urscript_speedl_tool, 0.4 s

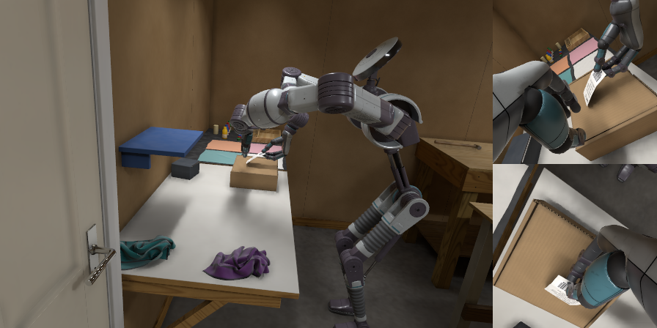R 139 513 1746, -89 45 7, 45 89 -4, 0, tips 22 48 153, 30 65 154, 6 63 154. L 30 467 1592, 1 98 21, -6 21 -98, 30, tips 21 -33 153, 30 -83 154, 6 -84 154. Base. Camera 1509, 2 32 95, 100 -7 0

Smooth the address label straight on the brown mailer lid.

speedl(in_tool([0.003, 0.009, 0.024, -0.02, 0.01, -0.02]), a=5) # right
rq_move(255) # right
set_thumb([0.000, 0.000, 0.000]) # right
set_index([0.000, 0.000, 0.000]) # right
set_middle([0.000, 0.000, 0.000]) # right
speedl(in_tool([0.000, 0.000, 0.000, 0.00, 0.00, 0.00]), a=5) # left
rq_move(192) # left
set_thumb([0.000, 0.000, 0.000]) # left
set_index([0.000, 0.000, 0.000]) # left
set_middle([0.000, 0.000, 0.000]) # left
set_base([0.000, 0.000, 0.000])
